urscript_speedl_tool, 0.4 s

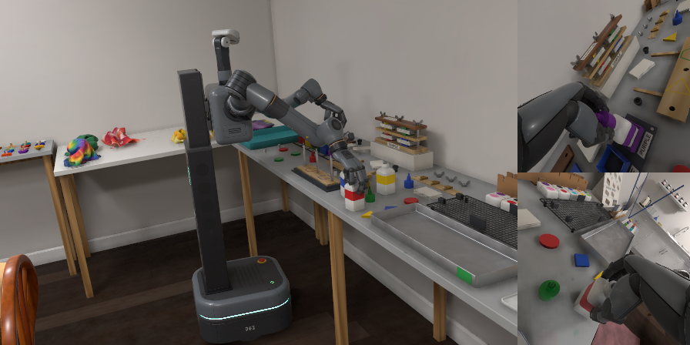R 279 588 1636, 0 100 0, 47 0 -88, 50, tips 16 11 124, 26 78 125, 6 78 125, -13 40 66. L 312 523 2307, 0 100 0, -98 0 18, 27, tips 17 -25 123, 26 -69 124, 6 -69 125, -14 -43 57. Base. Camera 669, -3 29 96, 100 10 0

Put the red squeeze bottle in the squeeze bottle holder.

speedl(in_tool([0.000, 0.000, 0.000, 0.00, 0.00, 0.00]), a=5) # right
rq_move(171) # right
set_thumb([0.001, 0.030, -0.004]) # right
set_index([-0.003, -0.017, -0.003]) # right
set_middle([0.000, -0.016, -0.005]) # right
set_ring([0.000, 0.000, -0.010]) # right
speedl(in_tool([0.000, 0.000, 0.000, 0.00, 0.00, 0.00]), a=5) # left
rq_move(222) # left
set_thumb([0.000, 0.000, 0.000]) # left
set_index([0.000, 0.000, 0.000]) # left
set_middle([0.000, 0.000, 0.000]) # left
set_ring([0.000, 0.000, 0.000]) # left
set_base([0.000, 0.000, 0.000])
